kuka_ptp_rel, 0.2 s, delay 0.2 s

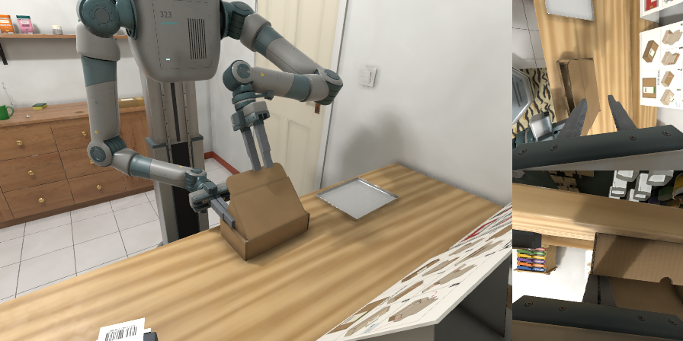R joints -5 11 -45 93 -89 -44 99, 540 -62 83, 100 2 -5, -2 100 3, 2. L joints 59 22 -83 124 34 -104 3, 524 42 227, 50 1 -87, 87 4 50, 50. Torso joints 903. Base. Camera 1107 -373 567, -74 50 -45, 55 83 2

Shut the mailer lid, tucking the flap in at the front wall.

R: GRIP(0.0)
L: PTP_REL {A1 -1.69, A2 0.28, A3 -1.79, A4 0.43, A5 -2.52, A6 0.84, A7 0.57}
